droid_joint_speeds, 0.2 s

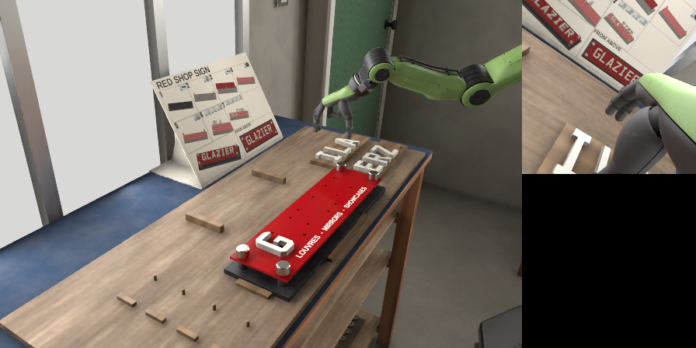R joints 39 32 66 -81 43, 607 -510 109, 0 0 -100, 51 -86 0, 81, tips 15 -1 124, 24 95 126, 7 95 125, -10 40 66. Torso joints 739. Base. Camera 1308 485 579, -39 -80 -45, -90 43 1

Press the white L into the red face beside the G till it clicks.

[-0.03, 0.00, 0.06, -0.02, 0.03, 0.15, 0.000, 0.000, 0.000, 0.000, 0.000, 0.000, 0.000, 0.000, 0.000, 0.000, 0.000, 0.000, 0.000, -0.089, 0.001, -0.17]
